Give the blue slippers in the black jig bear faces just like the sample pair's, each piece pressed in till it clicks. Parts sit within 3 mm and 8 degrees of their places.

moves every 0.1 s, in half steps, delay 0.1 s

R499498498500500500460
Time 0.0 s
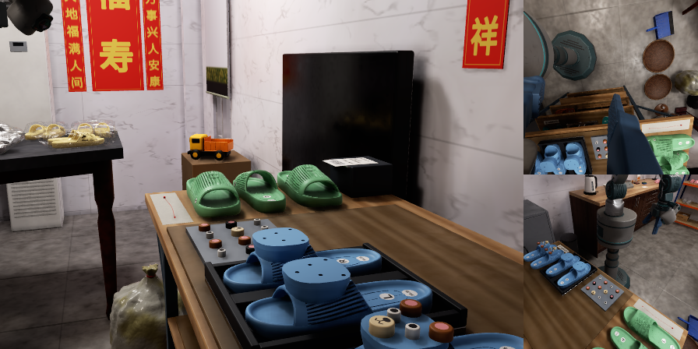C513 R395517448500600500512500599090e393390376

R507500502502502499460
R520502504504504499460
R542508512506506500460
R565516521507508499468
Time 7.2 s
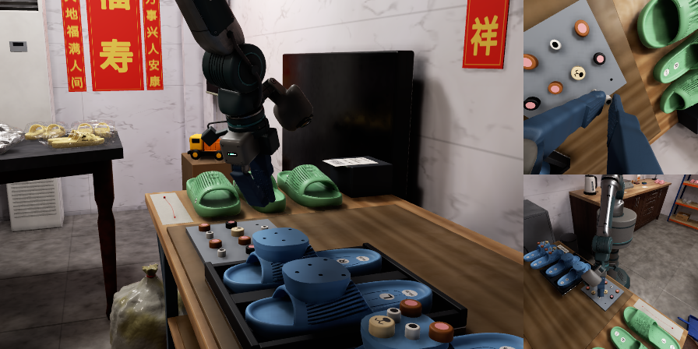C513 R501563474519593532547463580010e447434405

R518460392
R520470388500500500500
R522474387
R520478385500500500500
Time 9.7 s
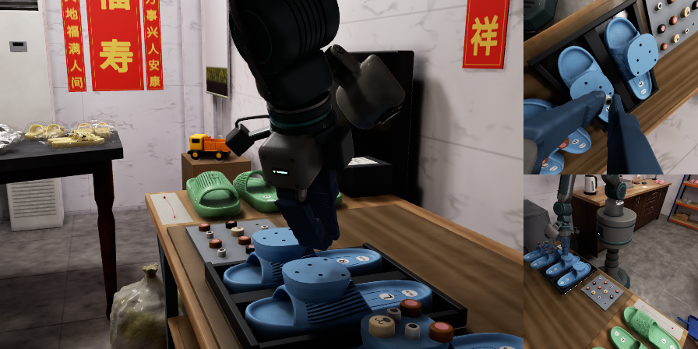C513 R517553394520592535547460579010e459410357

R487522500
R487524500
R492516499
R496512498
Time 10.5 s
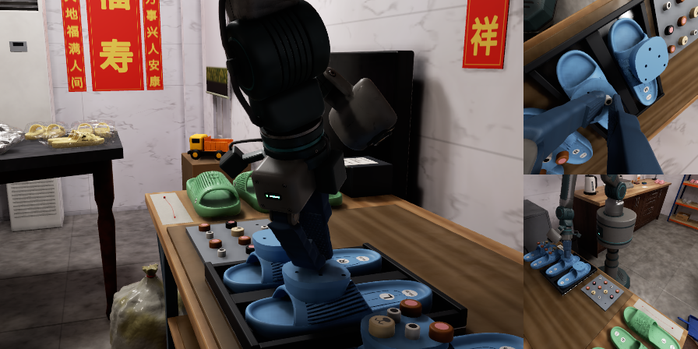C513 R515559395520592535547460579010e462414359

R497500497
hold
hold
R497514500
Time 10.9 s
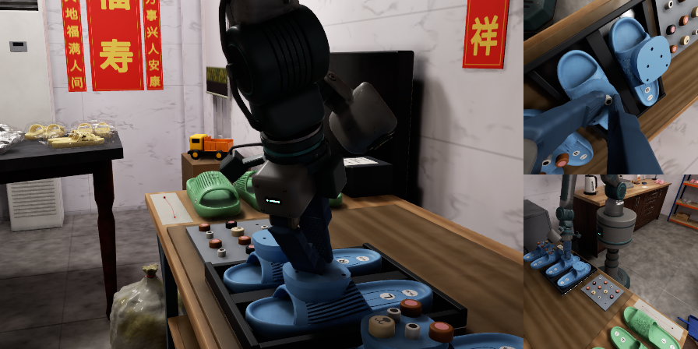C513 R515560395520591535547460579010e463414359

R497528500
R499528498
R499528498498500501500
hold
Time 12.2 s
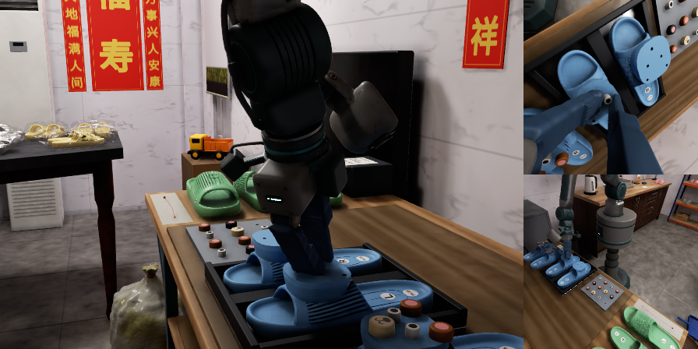C513 R515560395520592534546460579014e462414359

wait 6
R496486498
R494470502
R484454521500494500500
R470450544499488498503
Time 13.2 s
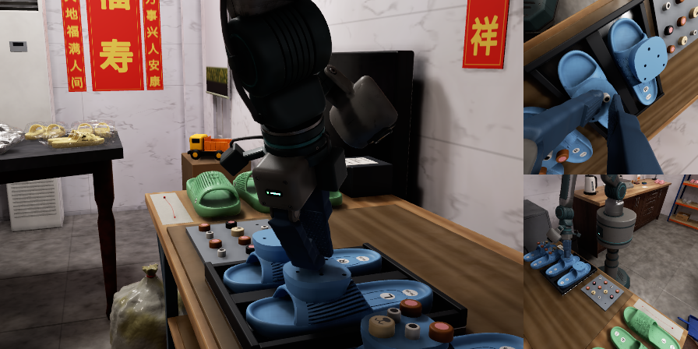C513 R515557395520592534547460579014e461412359

R456462569499484498500
R448478584498484501500
R443494591498484501500
R443500593500484500500
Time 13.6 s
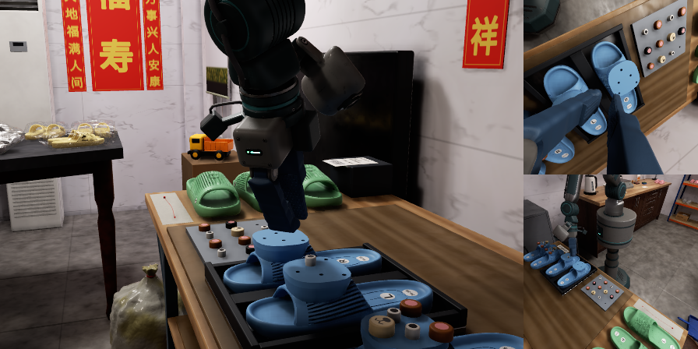C513 R507550408517592535539461584017e453407365

R442508592500484500500
R443516591500484503500
R445528586500484503500
R448538581500482500500
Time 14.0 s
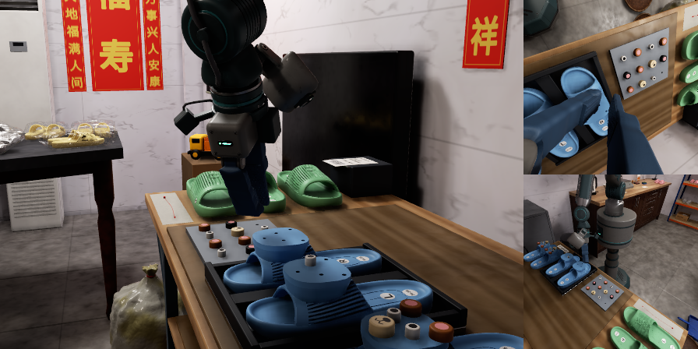C513 R496552428512593535529463588017e448409376

R455550570500482500500
R465558554500484500500
R478558532500486500500
R487550516500488500500
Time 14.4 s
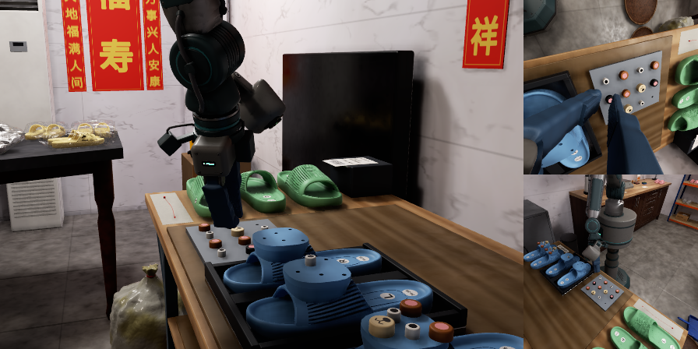C513 R487562443507593535518464591017e448418389

R494534505500490500500
R496522501500492500500
R497510500
R497504500500498500500
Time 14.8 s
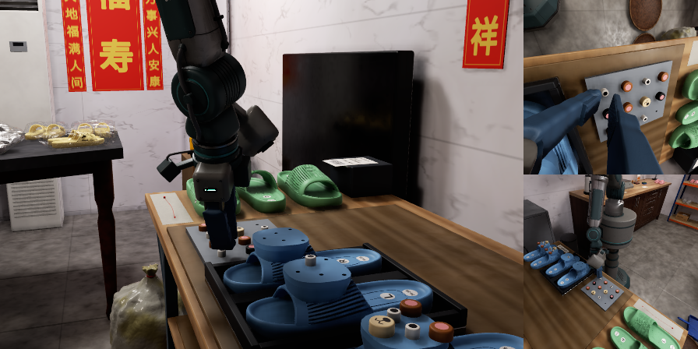C513 R485571445505593535511464593017e451425393

hold
hold
hold
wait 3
R497508500
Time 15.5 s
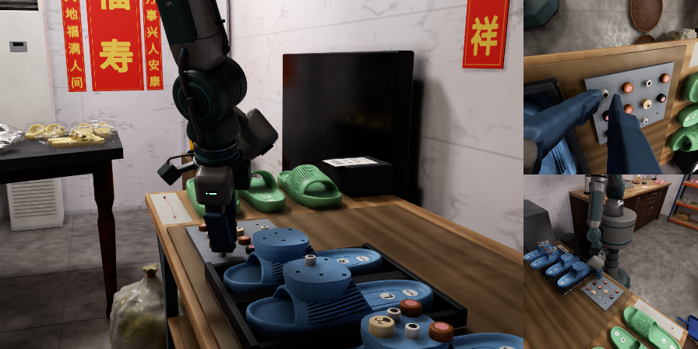C513 R485572445504594535511465593017e452425394

R497516503
R497518503
R498512501502498499500
R497508497
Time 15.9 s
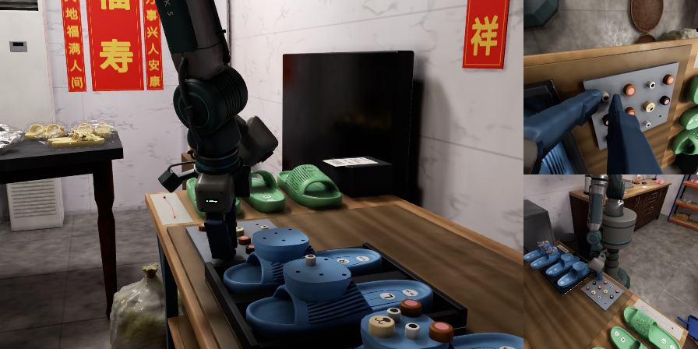C513 R485575446504594535511465593017e452428395

R497506497500500500496
R497506497
R497504497
hold
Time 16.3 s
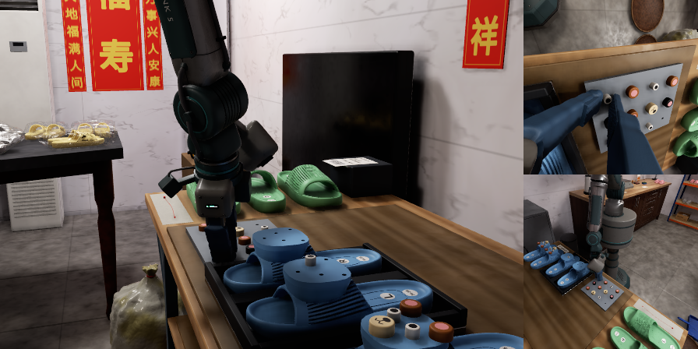C513 R485577446504593535510465593013e453429396

hold
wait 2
R499500498502500499496
hold
hold
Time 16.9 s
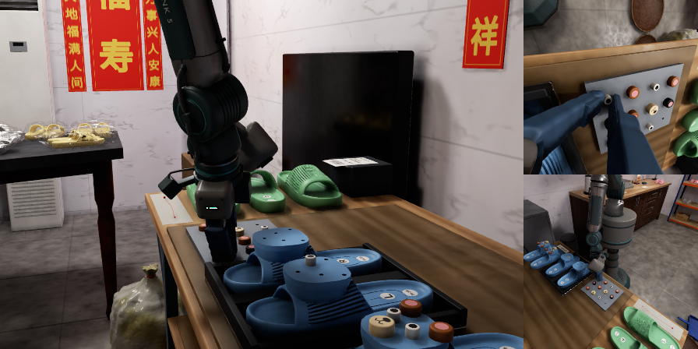C513 R485577446504593536510464593011e453429396

hold
R497500500500500500500
hold
hold
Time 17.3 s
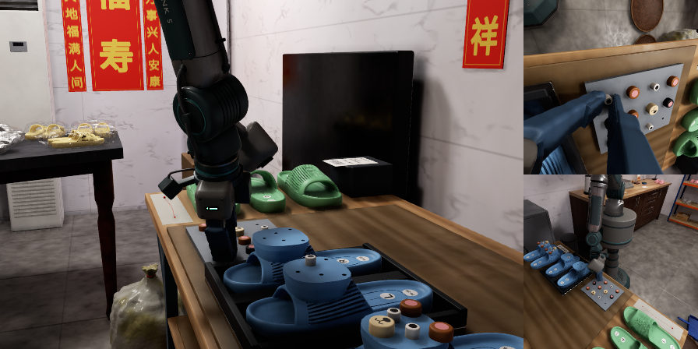C513 R485577446504593536510464593011e454429396

R499486498
R499470498
R503446492
R508432485503500500500
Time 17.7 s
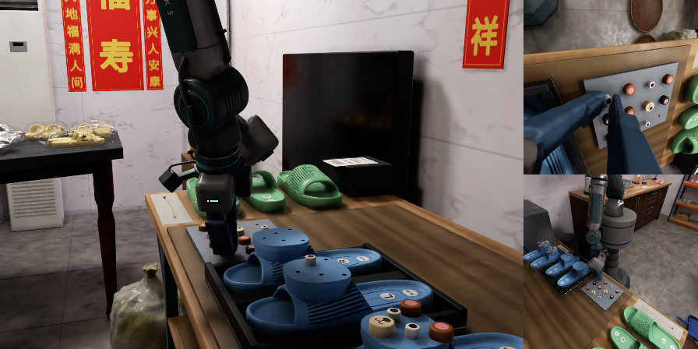C513 R485573446504593536510464593011e453427395

R522428476
R531438466503500500500
R542450456
R546458453503500500500
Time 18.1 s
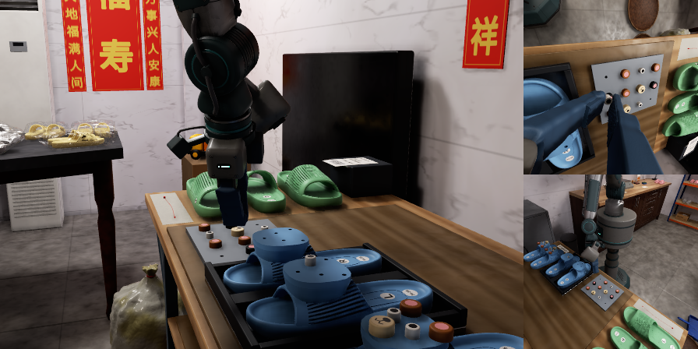C513 R491560440504593537510462592011e451418387

R552468450
R551478449502500499500
R546486453
R538490462502500499500
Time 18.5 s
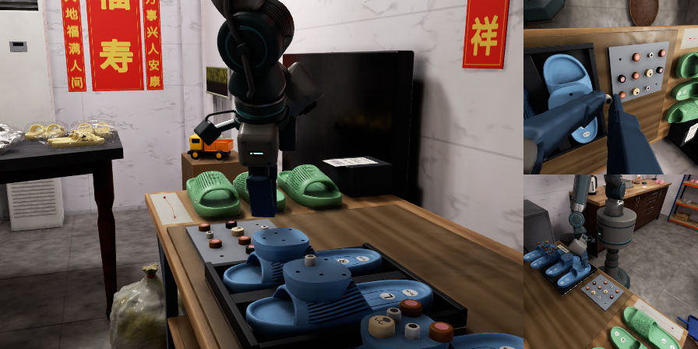C513 R501554430504592539510461592011e454415378

R528496474
R517500483
R507500489
R502498493
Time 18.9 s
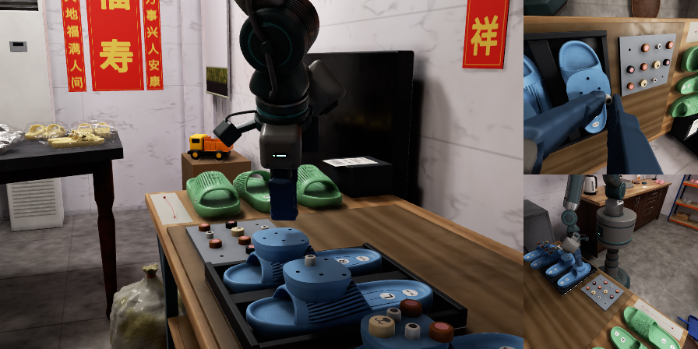C513 R507554425504592539510460591011e457415373

hold
hold
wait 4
R492506497
R486512493
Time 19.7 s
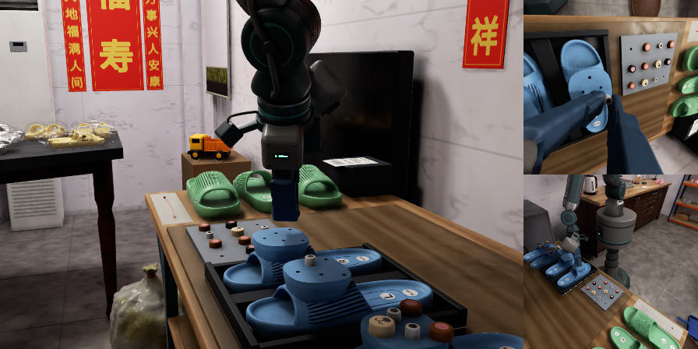C513 R507554425505592539510461591011e457415373

R486514493
R490510495
R495510497
R497510500
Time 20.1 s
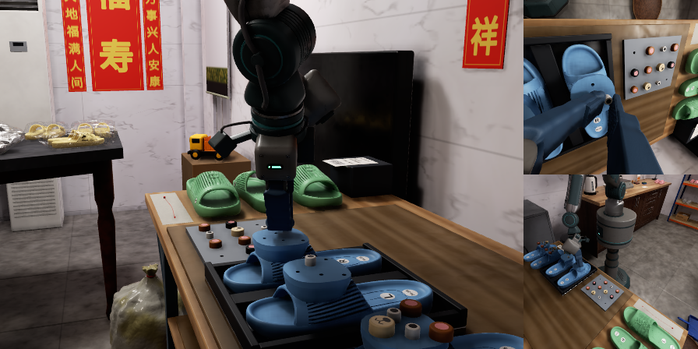C513 R505557424505592539510461591011e458416374

R499510498
R499508498
hold
hold
